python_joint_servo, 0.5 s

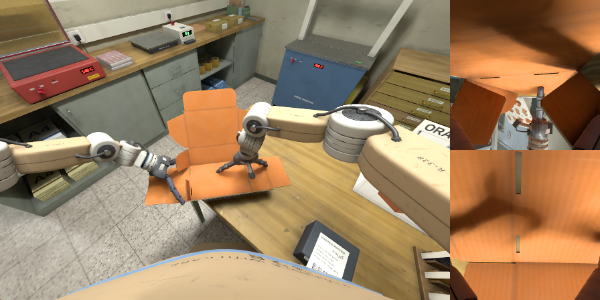R joints 78 0 -100 64 -70 -14 55, 438 -72 856, 14 3 -99, -15 99 1, 126, tips 0 -102 126, 0 102 128. L joints 69 43 -104 84 -28 27 -47, 389 140 876, -3 -77 -64, 100 -2 -1, 126, tips 0 102 126, 0 -102 129. Torso joints 569. Base. Head 0 52. Camera 91 1 1432, 62 0 -79, 0 -100 0
right.servo_j([1.353, -0.001, -1.745, 1.113, -1.223, -0.243, 0.952])
right.gripper.move(0.126)
right.move_thumb(0.000, -0.102, 0.126)
right.move_index(0.000, 0.102, 0.128)
left.servo_j([1.210, 0.743, -1.821, 1.460, -0.484, 0.470, -0.818])
left.gripper.move(0.126)
left.move_thumb(0.000, 0.102, 0.126)
left.move_index(0.000, -0.102, 0.129)
torso.move(0.569)
base.move(0.000, 0.000, 0.000)
head.move(0.001, 0.901)

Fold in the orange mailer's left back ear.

right.servo_j([1.334, -0.006, -1.762, 1.089, -1.200, -0.245, 0.929])
right.move_thumb(0.000, -0.094, 0.132)
right.move_index(0.000, 0.093, 0.135)
left.servo_j([1.073, 0.871, -1.726, 1.686, -0.299, 0.302, -0.741])
left.move_thumb(0.000, 0.100, 0.128)
left.move_index(0.000, -0.099, 0.131)
base.move(0.000, 0.000, -0.001)
